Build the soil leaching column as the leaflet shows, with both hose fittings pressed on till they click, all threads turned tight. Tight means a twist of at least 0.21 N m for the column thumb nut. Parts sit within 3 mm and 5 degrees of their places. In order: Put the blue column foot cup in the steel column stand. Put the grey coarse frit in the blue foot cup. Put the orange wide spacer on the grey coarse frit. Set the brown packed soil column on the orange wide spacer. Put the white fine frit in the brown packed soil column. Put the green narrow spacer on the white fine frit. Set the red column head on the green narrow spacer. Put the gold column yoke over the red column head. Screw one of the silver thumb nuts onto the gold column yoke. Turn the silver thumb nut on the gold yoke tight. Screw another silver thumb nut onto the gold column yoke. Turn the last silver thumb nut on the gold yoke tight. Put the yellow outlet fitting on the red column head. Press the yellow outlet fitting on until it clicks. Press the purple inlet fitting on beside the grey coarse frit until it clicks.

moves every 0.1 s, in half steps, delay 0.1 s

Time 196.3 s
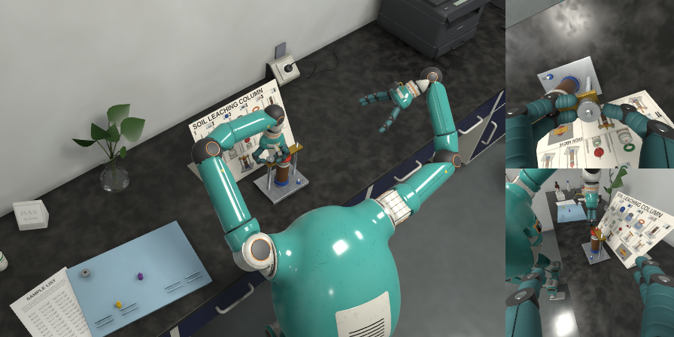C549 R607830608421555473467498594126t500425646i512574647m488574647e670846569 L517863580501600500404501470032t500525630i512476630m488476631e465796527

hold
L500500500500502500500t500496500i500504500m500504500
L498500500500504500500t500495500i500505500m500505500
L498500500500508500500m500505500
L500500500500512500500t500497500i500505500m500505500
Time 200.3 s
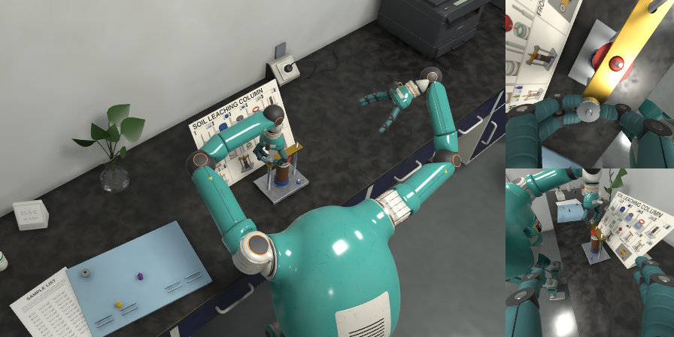C549 R607830608421555473467498594126t500425646i512574647m488574647e670846569 L517864580501600500591499460018t500518629i512483630m488484630e459817534

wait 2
Lt500486493i500512494m500512494
Lt500495497i500505498m500505498
Lt500501500i500499500m500499500
Lt500502500i500498500m500498500
Lt500503500i500497500m500497500
Lt500504500i500497500m500496500
Lt500506501i500495500m500494500
Lt500503500i500495500m500494500
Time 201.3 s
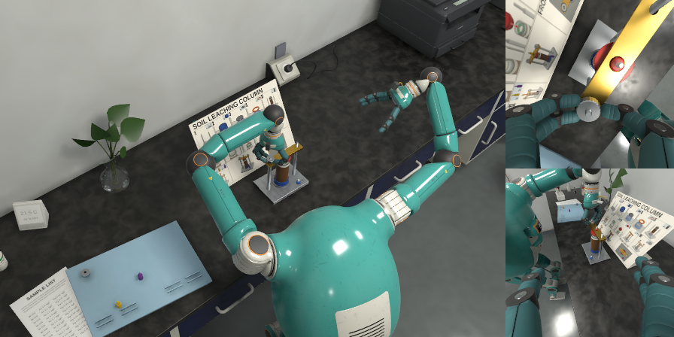C549 R607830608421555473467498594126t500425646i512574647m488574647e670846569 L517864580501600500591499459026t500523629i512480630m488480631e459817534

Li500497500m500496500
Lm500499500
L500498500
L500482500
L498462498502500500500
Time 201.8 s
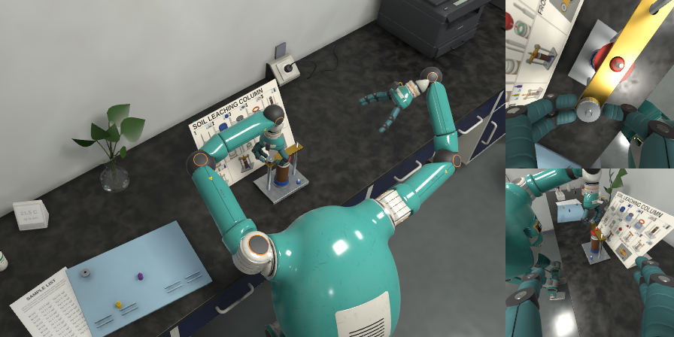C549 R607830608421555473467498594126t500425646i512574647m488574647e670846569 L517863580501600500591499459032t500525629i512476631m488475631e459817534

L475460481512492502500
L446470461525480503500
L417490445535470503500
L400506433541466502500
L395518430539464503500
